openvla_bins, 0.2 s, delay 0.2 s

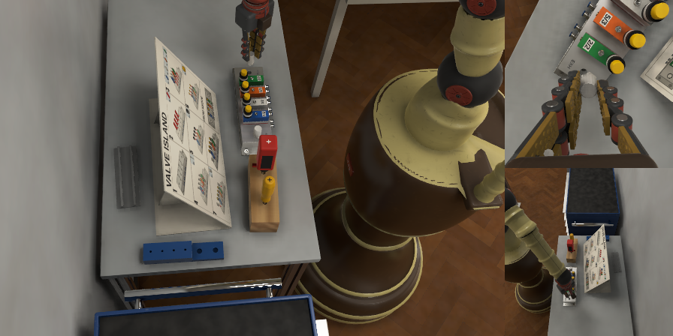R -5 -320 1450, -7 47 88, -73 58 -37, 20. Base. Camera 1280, 7 -46 -89

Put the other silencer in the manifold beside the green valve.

128 130 131 128 128 128 27 128 128 128
